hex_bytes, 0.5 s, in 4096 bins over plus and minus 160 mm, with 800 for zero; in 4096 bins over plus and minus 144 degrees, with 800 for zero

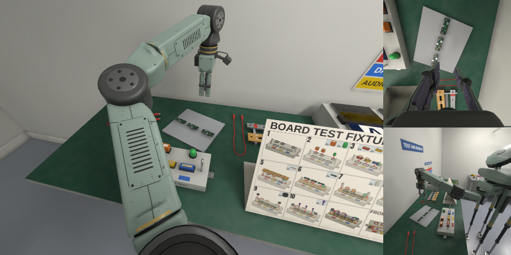R 60 324 580, 0 100 0, 24 0 97, 33. Base. Head -3 43. Camera 532, 0 69 73, 100 0 0

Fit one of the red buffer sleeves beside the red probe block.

800800800800800800B9367B51C7AE800800
